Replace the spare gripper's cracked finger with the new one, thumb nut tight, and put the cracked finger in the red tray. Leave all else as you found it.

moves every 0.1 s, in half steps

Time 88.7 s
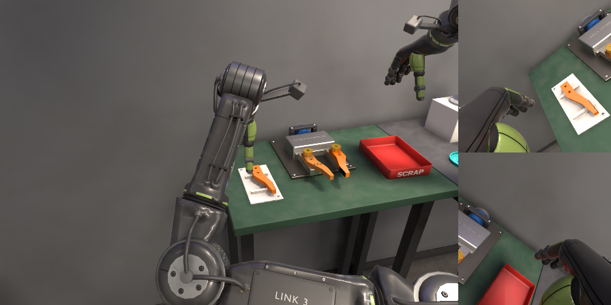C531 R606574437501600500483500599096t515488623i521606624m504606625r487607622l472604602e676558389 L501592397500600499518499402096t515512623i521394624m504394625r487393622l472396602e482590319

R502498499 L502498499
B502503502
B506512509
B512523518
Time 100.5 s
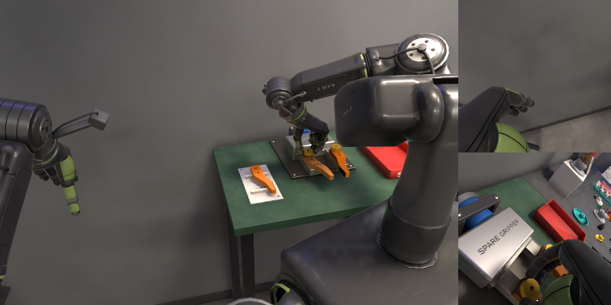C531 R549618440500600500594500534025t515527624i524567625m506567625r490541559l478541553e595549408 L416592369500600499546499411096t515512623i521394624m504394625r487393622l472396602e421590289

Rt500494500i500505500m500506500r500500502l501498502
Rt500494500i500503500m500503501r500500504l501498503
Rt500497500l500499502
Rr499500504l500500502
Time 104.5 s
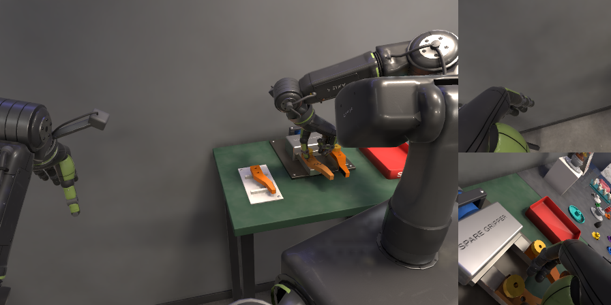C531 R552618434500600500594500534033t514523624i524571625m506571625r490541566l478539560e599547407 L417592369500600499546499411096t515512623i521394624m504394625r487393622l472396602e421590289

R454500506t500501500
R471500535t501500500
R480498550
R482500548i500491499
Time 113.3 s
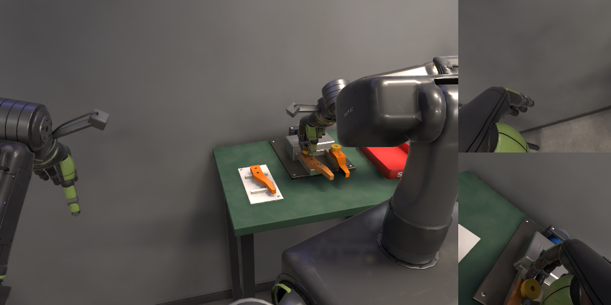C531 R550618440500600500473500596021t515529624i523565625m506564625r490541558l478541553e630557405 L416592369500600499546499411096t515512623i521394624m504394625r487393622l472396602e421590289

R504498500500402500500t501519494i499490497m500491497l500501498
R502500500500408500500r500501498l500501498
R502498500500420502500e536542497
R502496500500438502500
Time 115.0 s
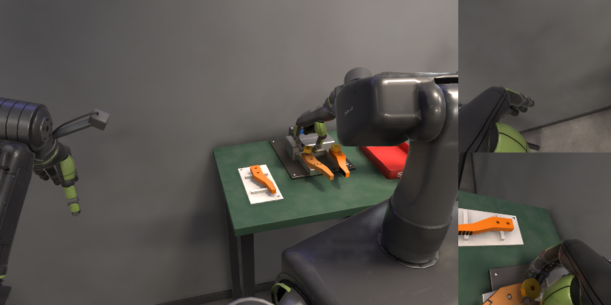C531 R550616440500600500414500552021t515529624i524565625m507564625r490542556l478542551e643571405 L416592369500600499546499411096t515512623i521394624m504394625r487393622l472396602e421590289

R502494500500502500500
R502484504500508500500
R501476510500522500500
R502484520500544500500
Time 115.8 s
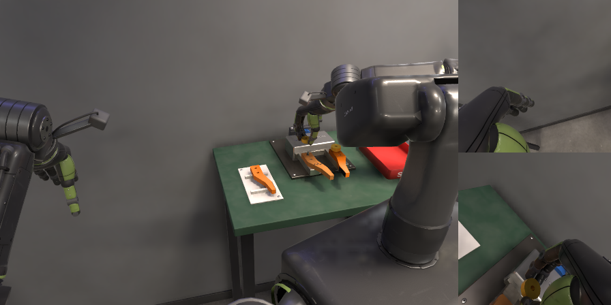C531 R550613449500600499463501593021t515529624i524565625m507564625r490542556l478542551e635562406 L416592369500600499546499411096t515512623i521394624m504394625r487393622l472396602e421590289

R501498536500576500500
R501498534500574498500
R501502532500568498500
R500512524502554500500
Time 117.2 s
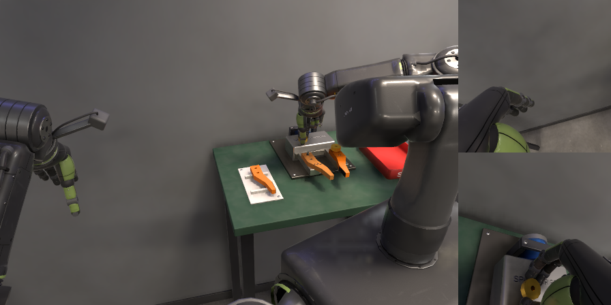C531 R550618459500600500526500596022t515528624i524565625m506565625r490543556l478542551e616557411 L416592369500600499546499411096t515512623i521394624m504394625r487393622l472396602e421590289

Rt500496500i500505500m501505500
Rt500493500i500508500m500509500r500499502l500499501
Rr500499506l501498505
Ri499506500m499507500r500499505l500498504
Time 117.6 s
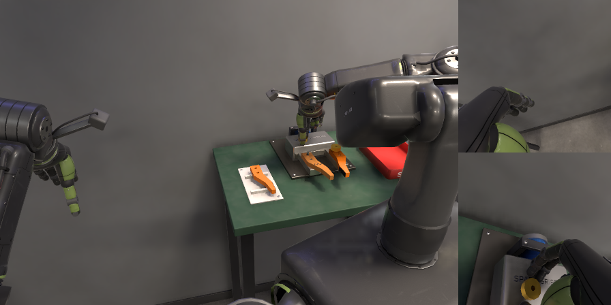C531 R550618458500600500526500596036t515522624i524572625m507573625r490541558l478541552e616557411 L416592369500600499546499411096t515512623i521394624m504394625r487393622l472396602e421590289

Rm499504500l501498504
Ri500501500r500500502l500499504
R502498500i500499500r500500502l501499504
R502482498m500499500l500500503
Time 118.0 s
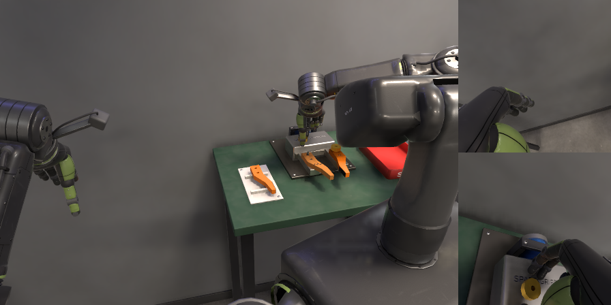C531 R550618459500600500526500596041t515520624i524575625m506576625r490541562l478539558e616557411 L416592369500600499546499411096t515512623i521394624m504394625r487393622l472396602e421590289

R502462496500504500500m501498500r500500502
R503462484500522500500r500500502
R503478464500546500500
R502490452500564500500r500500502
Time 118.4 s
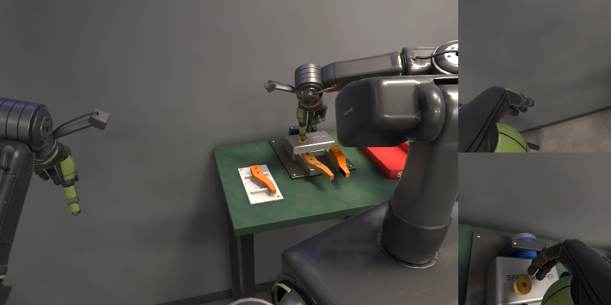C531 R550612455500600500543500590039t515520624i524574625m507574625r490541565l478539559e613553409 L416592369500600499546499411096t515512623i521394624m504394625r487393622l472396602e421590289

R504496449500570500500
R504498449498570500500
R505500447498570500500
R505500447498570498500
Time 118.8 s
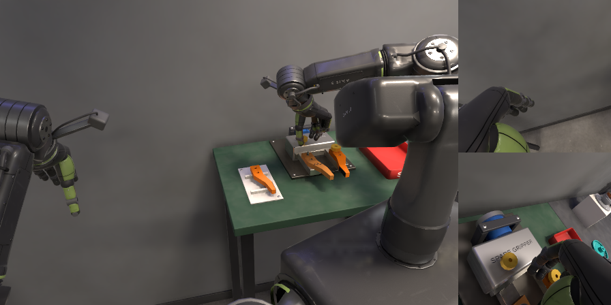C531 R550612444499600500583500556039t515520624i524574625m507574625r490541566l478539559e602550409 L416592369500600499546499411096t515512623i521394624m504394625r487393622l472396602e421590289

R506500449498570498500
R504518459498556500500
R504546476500534500500e479512508
R503552490500516500500e485514509
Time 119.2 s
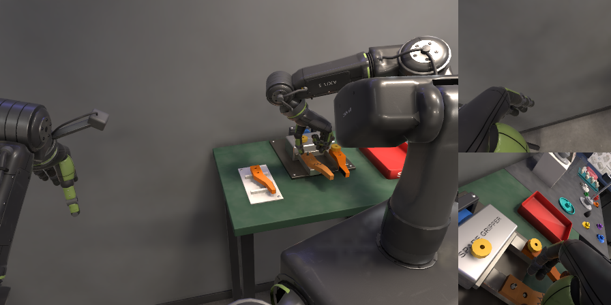C531 R551617435500600501598500519039t515520624i524574625m507574625r490541566l478539559e596551410 L416592369500600499546499411096t515512623i521394624m504394625r487393622l472396602e421590289

R502538496
R502520498498500500500
hold
hold
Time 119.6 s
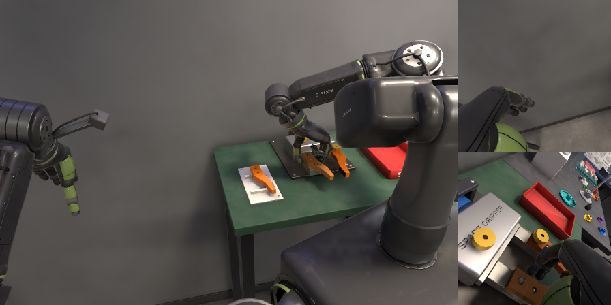C531 R550622435500600500598500517039t515520624i524574625m507574625r490541566l478539559e595553411 L416592369500600499546499411096t515512623i521394624m504394625r487393622l472396602e421590289

Rt500501500i500498500m500498500
Rt500504500i500496500m500495500
Ri500496500
Ri500496500m500495500
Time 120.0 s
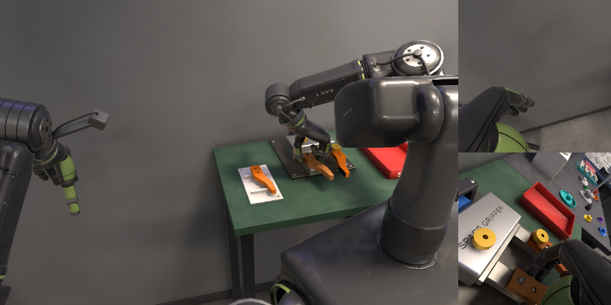C531 R550622435500600500598500517032t515523624i523570625m507570625r490541566l478539559e595553411 L416592369500600499546499411096t515512623i521394624m504394625r487393622l472396602e421590289

Rt500503500i500496500m500496500
Rt500503500i500496500m500496500
Ri500496500m500495500
Rt500503500i500501500m500501500
Rt500503500i500501500
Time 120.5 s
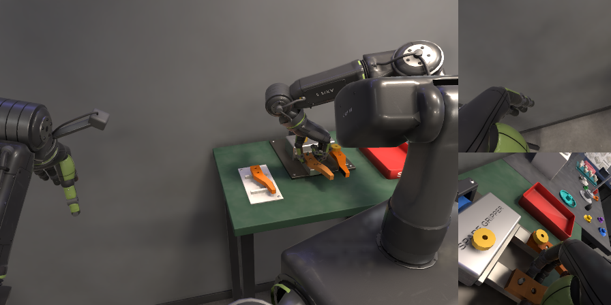C531 R551622435500600500598500517026t515525624i524567625m507567626r490541566l478539559e595553411 L416592369500600499546499411096t515512623i521394624m504394625r487393622l472396602e421590289

Rt500504499i500497499m499497499
Rt501510498i499492499m499492498r500500497l501500498
Rt501517495i499488497m499488496
Rt501517495l501501497
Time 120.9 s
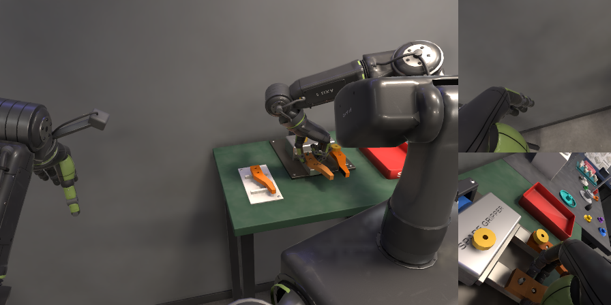C531 R551622435500600500598500517023t515527624i524566625m506566625r490541564l479539558e595553411 L416592369501600499546499411096t515512623i521394624m504394625r487393622l472396602e421590289

R502492500t501519495r500500497
R502484500l501500498
R502468498r500500497l500500498
R504454498r499500497l500500498
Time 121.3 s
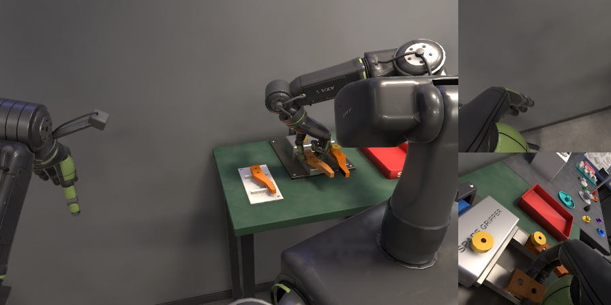C531 R551620435500600500598500518023t515528624i524565625m506566625r491540561l479540556e595552410 L416592369500600499546499411096t515512623i521394624m504394625r487393622l472396602e421590289

R525450506
R554454515500502500500i498490497r500501497l500501498
R578470521
R590490524500502500500e576500491
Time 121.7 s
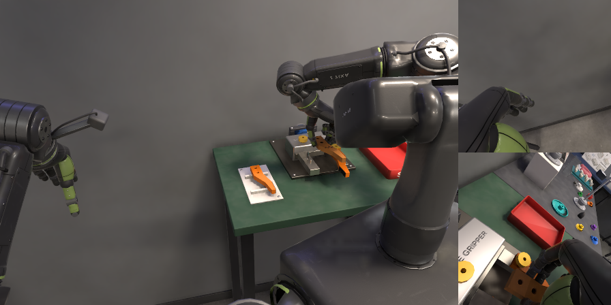C531 R560610438500600500599500517023t515528624i523565625m506565625r490541558l479541553e605550408 L416592369501600499546499411096t515512623i521394624m504394625r487393622l472396602e421590289

R595500528500502500500m500490497r499501498l500501498
R595502528500502500500
R595502526500504500500
R597502526
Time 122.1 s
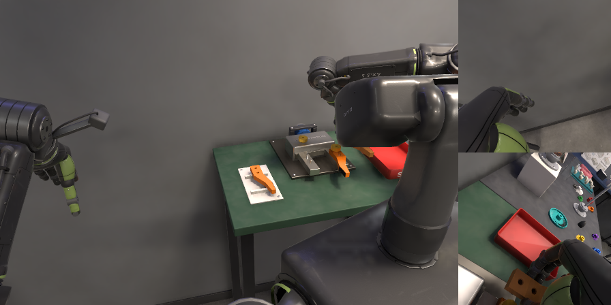C531 R581610444499600500599501514023t515527624i523565625m506565626r490542556l478542551e623553406 L416592369501600499546499411096t515512623i521394624m504394625r487393622l472396602e421590289

R597506528502502498500e569524484
R595510528502502498500e563524480
R591512526500504500500
R587514524
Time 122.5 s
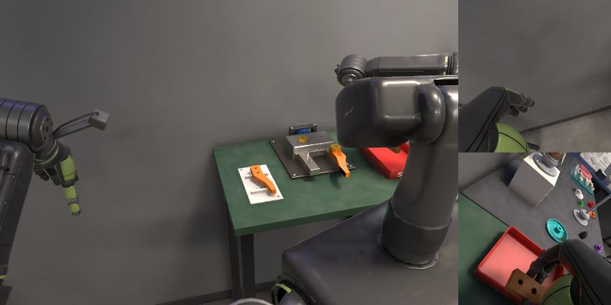C531 R599612449500600500599500513023t515527624i523565625m506565626r490542556l478542551e638560402 L416592369501600499546499411096t515512623i521394624m504394625r487393622l472396602e421590289

R574512520
R556510515502502498500
R531504509
R510500503
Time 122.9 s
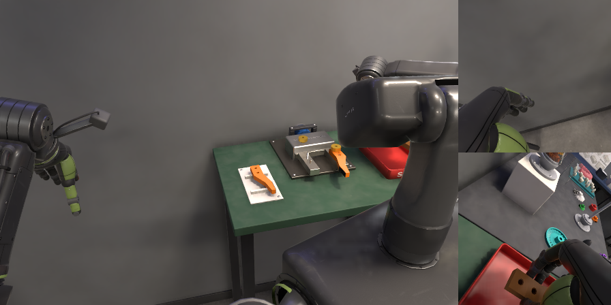C531 R614615453500600500599500511023t515527624i523565625m506565626r490542556l478542551e645565400 L417592369500600499546499411096t515512623i521394624m504394625r487393622l472396602e421590289

hold
R500498498
hold
R502510498498500500500
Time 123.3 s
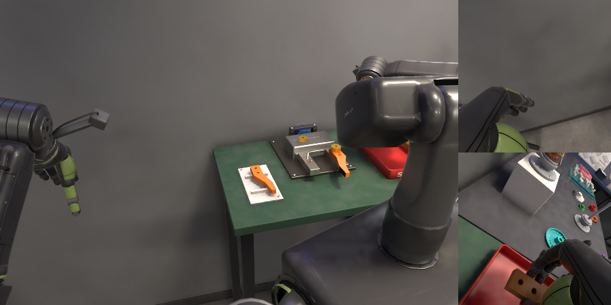C531 R614615453500600500599500511023t515527624i523565625m506565626r490542556l478542551e645565399 L416592369500600499546499411096t515512623i521394624m504394625r487393622l472396602e421590289

R500524500496500500500
R500546502494500501500
R502562502494500501500
R502558500e505532514
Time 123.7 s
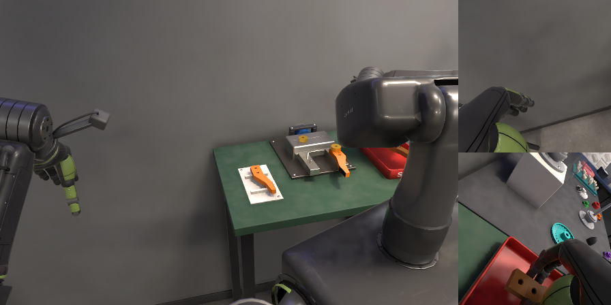C531 R614625453500600496599500511023t515527624i523565625m506565626r490542556l478542551e645569402 L416592369500600499546499411096t515512623i521394624m504394625r487393622l472396602e421590289

R500544498e505524510
R500530498
R500518498
R502510498
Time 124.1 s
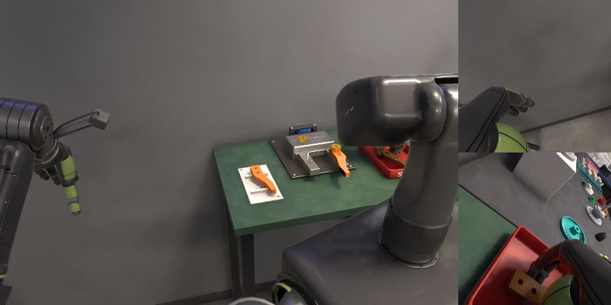C531 R614632453500600496599501511023t515527624i523565625m506565626r490542556l478542551e646572403 L416592369500600499546499411096t515512623i521394624m504394625r487393622l472396602e421590289

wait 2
Rt501517495i499492498m500491497r500501500
Rt500508498i500496499m500496498
Rt500499500i500501500m500501500r500499500
Rt500497500i500503500m500503500r500499500
Rt500496500i500505500m500505500
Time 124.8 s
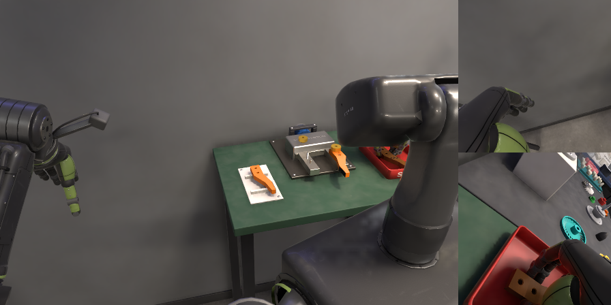C531 R614633453500600496599501511026t515525624i523566625m507567626r490541556l478542551e646572403 L416592369500600499546499411096t515512623i521394624m504394625r487393622l472396602e421590289

Rt500493500i500508500m500509500r500499502l500499501
Ri500510501m500506500r500499506l501498505
Rt500497500i500510501r500499505l500499504
Ri501508501l500499503
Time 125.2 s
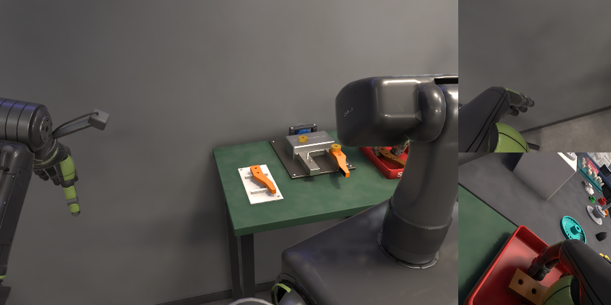C531 R614632453500600496599501511040t515519624i523574625m507574625r490540561l478540555e646572403 L416592369500600499546499411096t515512623i521394624m504394625r487393622l472396602e421590289

Ri501507500r500500502l500500502
R502500500r500500502
R502484500r500500502
R502464498r500500502l500500502
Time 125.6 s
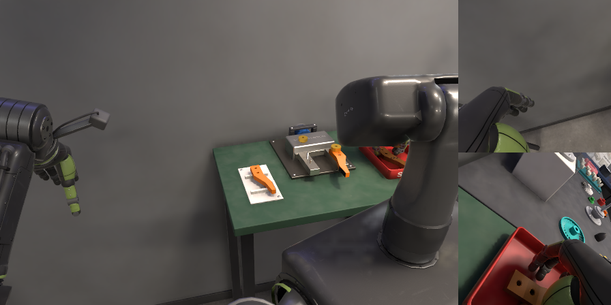C531 R614631453500600496599501511042t515519624i524579625m507574625r490540563l478540557e646572403 L416592369500600499546499411096t515512623i521394624m504394625r487393622l472396602e421590289

R500438498504500500500i500496500r500500502
R496416496506500499500i500495500r500500502
R473416490r500500502l501500501e479456492
R440434485502498500500e456442500
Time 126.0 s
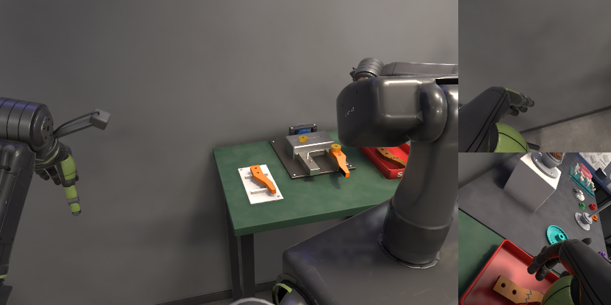C531 R610614452500600499599500511040t515519624i524575625m507574625r490540566l478540559e644566401 L417592369500600499546499411096t515512623i521394624m504394625r487393622l472396602e421590289

R416458481502498500500i500499500l501500501e441446511
R404480480l500499501e434458520
R402494479500498500500e428468523
R402498479e424474521
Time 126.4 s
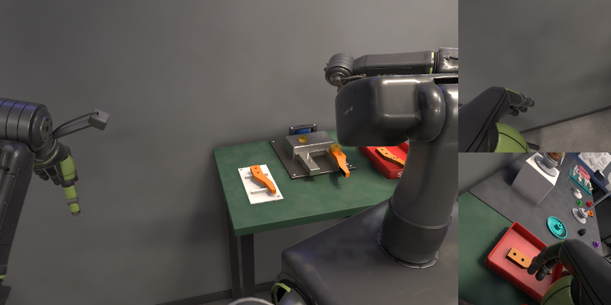C531 R592610449500600500599500513040t515519624i524574625m507574625r490540566l478539560e630556405 L416592369500600499546499411096t515512623i521394624m504394625r487393622l472396602e421590289

R402498479e421478519
R402498479500498502500e419482517
R402498479e417484513
R402498477e413488510
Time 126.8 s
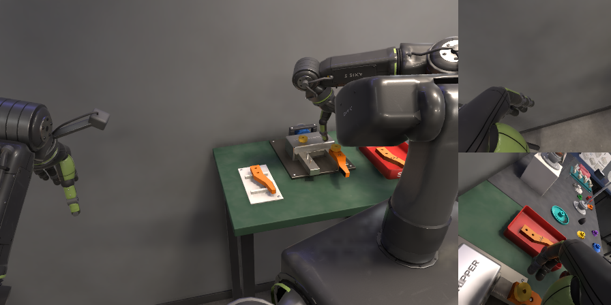C531 R567610444500600500599500514040t515519624i524574625m507574625r490540566l478539560e612552409 L416592369500600499546499411096t515512623i521394624m504394625r487393622l472396602e421590289

R404498476500498500500e412494506
R404500478e412498502
R404498478500498502500e409502498
R404498478500498502500e409500490
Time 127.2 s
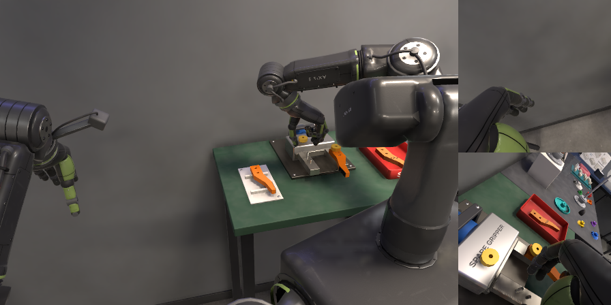C531 R547610440501600500599499515040t515519624i524574625m507574625r490540566l478539560e591551409 L416592369500600499546499411096t515512623i521394624m504394625r487393622l472396602e421590289

R404504478e404504484
R404510480500498502500e406514484
R408520480500496502500e410526486
R414524482
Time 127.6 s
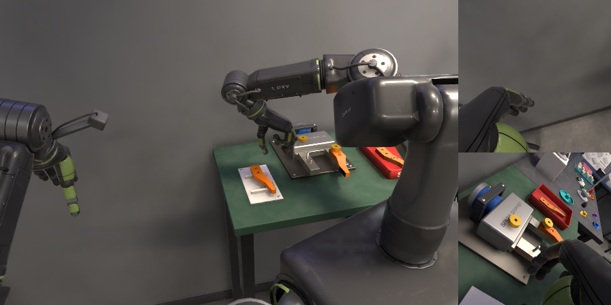C531 R523614435500600500599500517040t515519624i524574625m507574625r490540566l478539560e570554406 L416592369500600499546499411096t515512623i521394624m504394625r487393622l472396602e421590289

R428524484
R445518487
R469510491
R492502497
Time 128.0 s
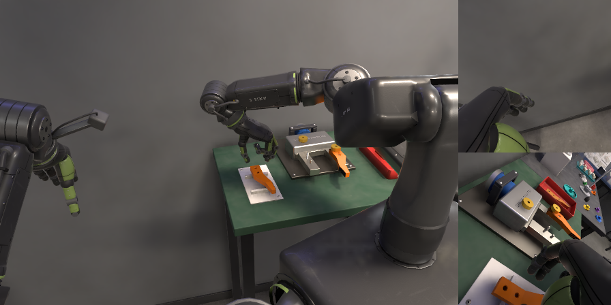C531 R512618433500600500599500517040t515519624i524574625m507574625r490540566l478539560e558560404 L416592369501600499546499411096t515512623i521394624m504394625r487393622l472396602e421590289

hold
hold
hold
hold
R502514500500498500500e499516510
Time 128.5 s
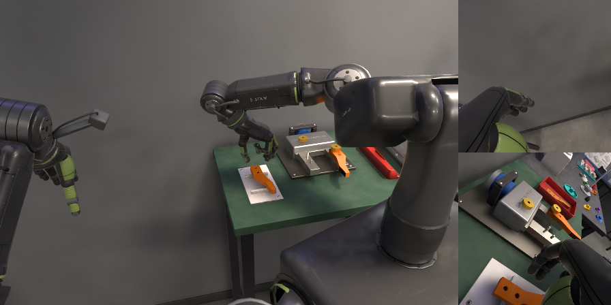C531 R512618433500600500599500517040t515519624i524574625m507574625r490540566l478539560e558560404 L416592369500600499546499411096t515512623i521394624m504394625r487393622l472396602e421590289

R502532500e502530520
R504546502500498500500e502534522
R504548502e499530516
R502538500
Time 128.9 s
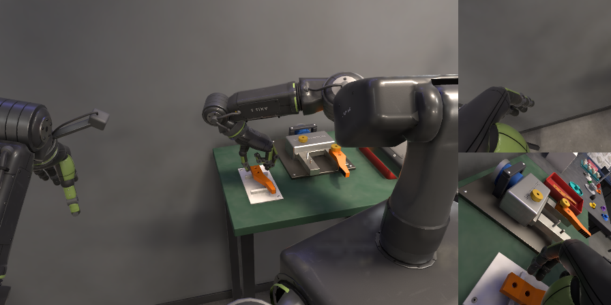C531 R512627434500600500598500518040t515519624i524574625m507574625r490540566l478539560e559567408 L416592369500600499546499411096t515512623i521394624m504394625r487393622l472396602e421590289

R502524498
R504510498
hold
hold
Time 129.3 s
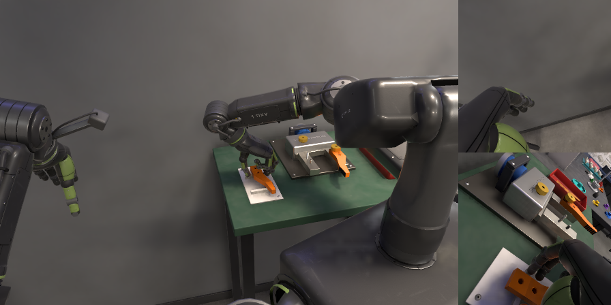C531 R513630434500600500598500519040t515519624i524574625m507574625r490540566l478539560e559568409 L416592369500600499546499411096t515512623i521394624m504394625r487393622l472396602e421590289

R502498500
Rt500505500i500496500m500495500
hold
Ri500496500m500495500
Rt500504500i500496500m500494500
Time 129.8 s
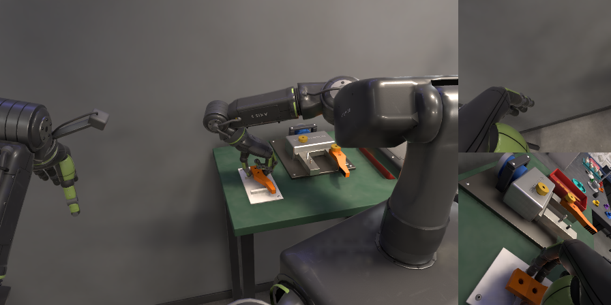C531 R512630434500600500598500518032t515523624i524571625m507570625r490540566l478539560e559568409 L416592369500600499546499411096t515512623i521394624m504394625r487393622l472396602e421590289

Rt500504500i500496500m500495500
Rt500504500i500496500m500494500
Rt500499500i500496500m500499499
Ri500496500
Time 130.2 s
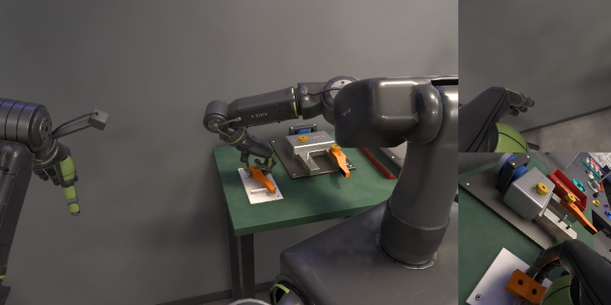C531 R512630434500600500598500519026t515525625i524566625m507565626r490540566l478539560e559568409 L416592369500600499546499411096t515512623i521394624m504394625r487393622l472396602e421590289

Rt500502499i500501500m500498499
Rt501511498i499499500m499494499r500500499l501501499
Rt502519496i499495499m499491498r500500497l501500497
Rt502522494i499491497m499489496
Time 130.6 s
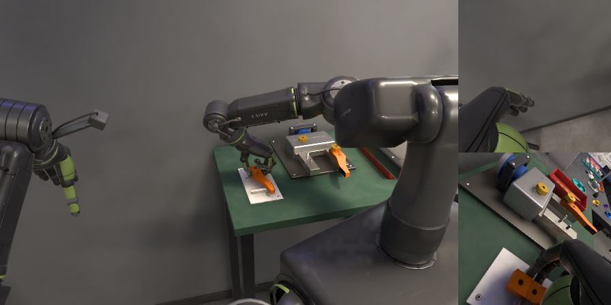C531 R512630434500600500598500519024t515527624i524566626m506565626r490540565l479539559e559568409 L416592369501600499546499411096t515512623i521394624m504394625r487393622l472396602e421590289

R502496500i499490497r500500497l501500497
R502484500t501520494m500488495r500500497l501501497
R504470498
R504446498r500500497l500500498
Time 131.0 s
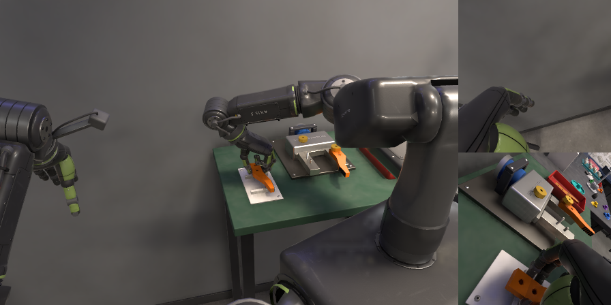C531 R512627434500600500598500519023t515527624i524565625m507565626r490540561l479540555e559567408 L416592369501600499546499411096t515512623i521394624m504394625r487393622l472396602e421590289

R504426498r500500497l500500498e496456472
R512414499e496436458
R526414500e508434459
R554436501m499488495r500501498l500501498e543444484
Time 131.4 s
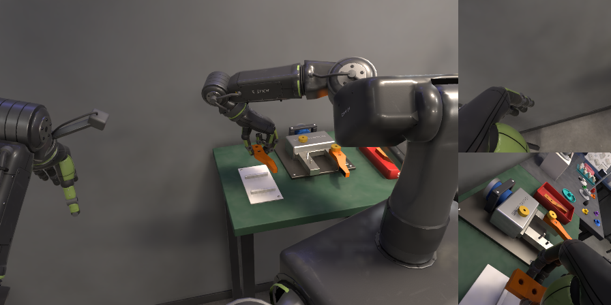C531 R515610434500600500598500518023t515527624i524565625m507565626r490540559l479540553e560555401 L416592369501600499546499411096t515512623i521394624m504394625r487393622l472396602e421590289

R583464503e575454505
R599484505e589462512
R599494505r500501499l500501499
R595496504
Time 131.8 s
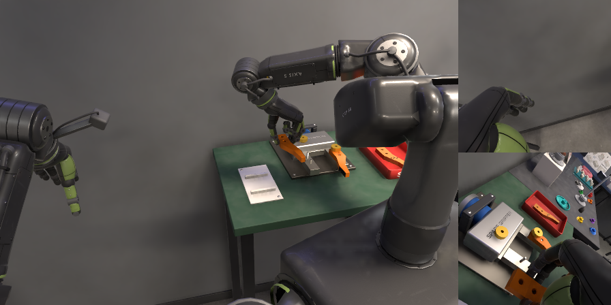C531 R534605435500600500598500519023t515527624i524565625m507564626r490541557l479541551e579546403 L416592369500600499546499411096t515512623i521394624m504394625r487393622l472396602e421590289

R589498504
R572498502r499502499
R554498501
R528498500
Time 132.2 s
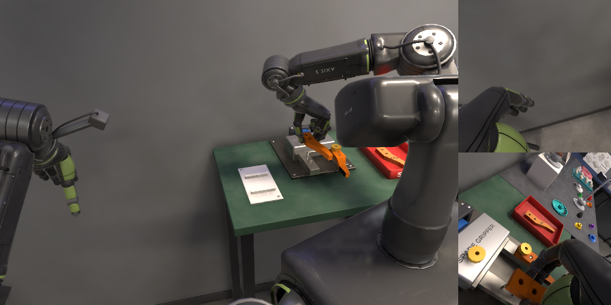C531 R549605435500600500598500519023t515527624i524565625m507564626r490542556l478542551e594544403 L416592369501600499546499411096t515512623i521394624m504394625r487393622l472396602e421590289

R510500499
hold
R502498500
R502500500
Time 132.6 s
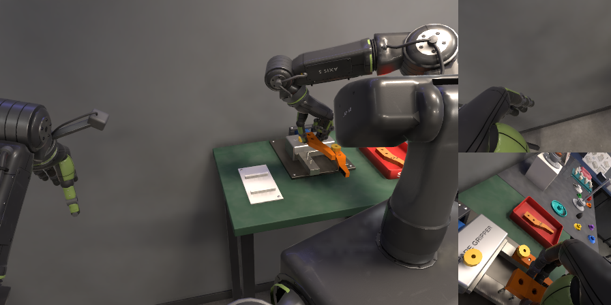C531 R550605435500600500598500518023t515527624i524565625m507564626r490543556l478542551e595544404 L416592369501600499546499411096t515512623i521394624m504394625r487393622l472396602e421590289

R504516500498498500500
R504534502496498498500e495508509
R504542504496498498500e493512511
R504538502496498500500e495514512
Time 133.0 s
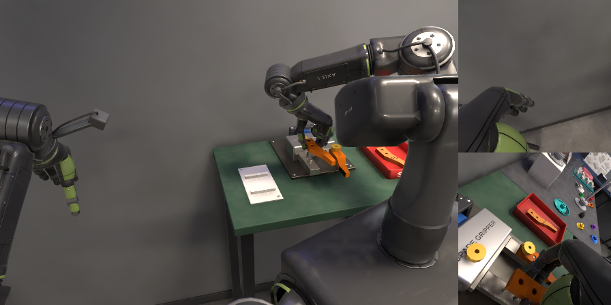C531 R551612436501600498598499520023t515527624i524565625m507564626r490543556l478542551e594546405 L416592369500600499546499411096t515512623i521394624m504394625r487393622l472396602e421590289

R504530500
R502518500
R502516500
R502516500
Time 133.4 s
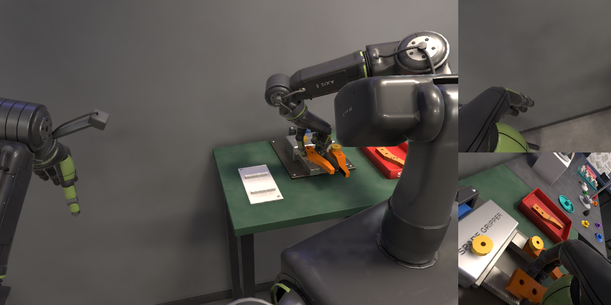C531 R551617436500600497598500520023t515527624i524565625m507564626r490543556l478542551e594548407 L416592369500600499546499411096t515512623i521394624m504394625r487393622l472396602e421590289

R504516500
R504516500
R502516500
R502514500
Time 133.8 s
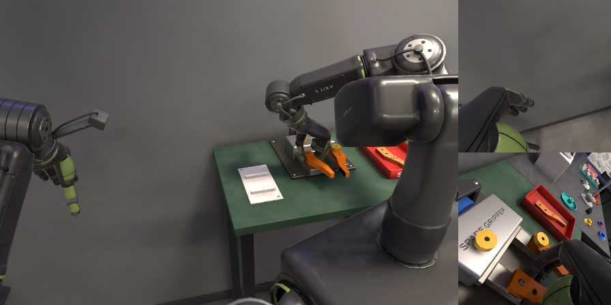C531 R551621436500600497598500520023t515527624i524565625m507564625r490543556l478542551e594549408 L416592369500600499546499411096t515512623i521394624m504394625r487393622l472396602e421590289

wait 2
R502500500
hold
Rt500515496i499494498m499490496
Rt500505499i500498500m500497499
Rt500499500i500501500m500501500
Rt500497500i500503500m500503500
Rt500495500i500505500m500505500
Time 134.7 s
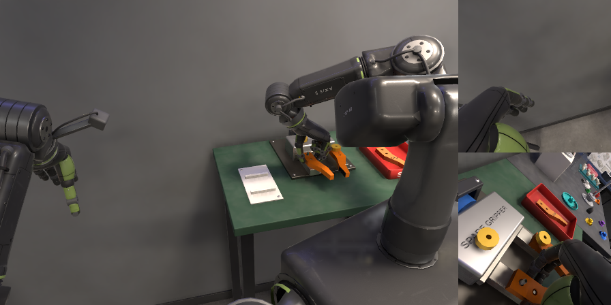C531 R551622436500600497598500520028t515524624i524567625m506567626r490543556l478542551e593550409 L416592369500600499546499411096t515512623i521394624m504394625r487393622l472396602e421590289

Rt500493500i500509500m500510500r500498504l500499504
Rt500495500i500506500m500507500r500499504l500499503
R504498498t500498500r500498507l501498506
Rl500500503
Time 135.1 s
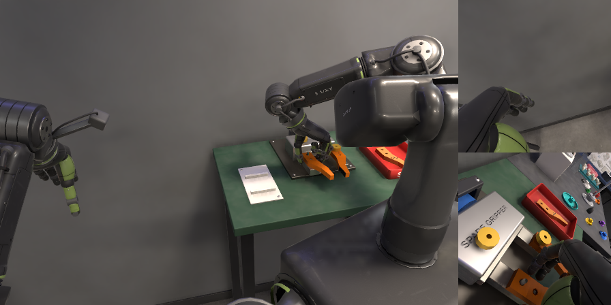C531 R551623436501600497598500520040t514519624i524574625m506574626r490541562l478540555e593550409 L416592369501600499546499411096t515512623i521394624m504394625r487393622l472396602e421590289

Rr500500504l500500503
R502494500r500500502l500500502
R502476500502500500500r500500502
R502458500504498500500
